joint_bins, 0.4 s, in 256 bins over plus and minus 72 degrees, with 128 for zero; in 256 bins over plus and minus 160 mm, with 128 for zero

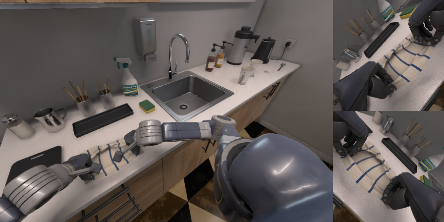R joints 46 64 -86 123 38 -87 56, 426 -99 15, 0 0 -100, 98 22 0, 5, tips 15 34 125, 21 56 125, 4 53 125, -13 53 122, -28 55 109. L joints 43 67 -88 121 40 -83 57, 431 83 15, 0 0 -100, -96 27 0, 4, tips 15 -34 125, 21 -53 126, 4 -54 125, -13 -50 122, -28 -55 109. Torso joints 554. Base. Camera 100 -47 513, 62 -42 -66, -56 -83 0

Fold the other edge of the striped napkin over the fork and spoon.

127 128 128 127 128 128 128 1 128 132 128 128 123 127 128 124 128 128 124 128 129 125 128 128 128 129 127 128 128 127 0 128 122 128 128 130 127 128 132 128 128 128 128 128 132 128 128 128 128 128
